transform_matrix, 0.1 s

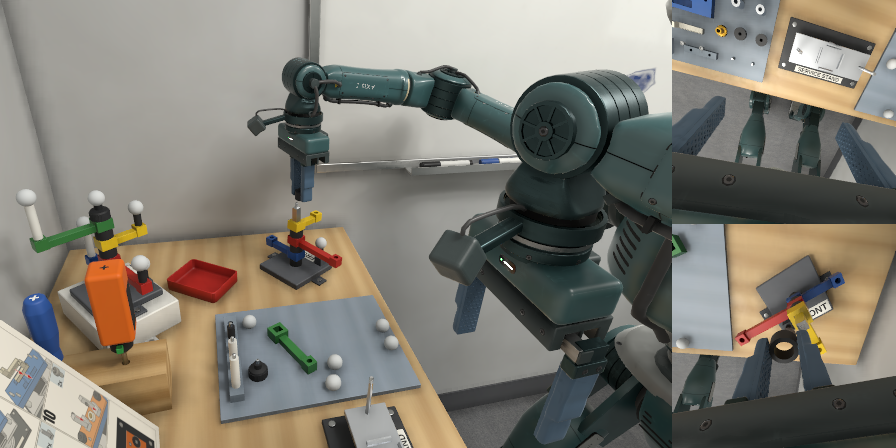R 457 -475 190, 1 1 -100, 27 -96 0, 26. L 414 78 272, 0 0 -100, 0 -100 0, 110. Base. Camera 645 306 555, -28 -84 -47, -96 29 5
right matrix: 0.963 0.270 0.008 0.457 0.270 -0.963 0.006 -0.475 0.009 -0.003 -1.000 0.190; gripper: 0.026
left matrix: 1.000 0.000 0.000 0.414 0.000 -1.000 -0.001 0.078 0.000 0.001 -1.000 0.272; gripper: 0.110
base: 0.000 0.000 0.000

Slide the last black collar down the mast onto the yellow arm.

right matrix: 0.964 0.266 0.006 0.454 0.266 -0.964 0.001 -0.494 0.006 0.001 -1.000 0.189; gripper: 0.000
left matrix: 1.000 0.000 0.000 0.414 0.000 -1.000 0.000 0.078 0.000 0.000 -1.000 0.271
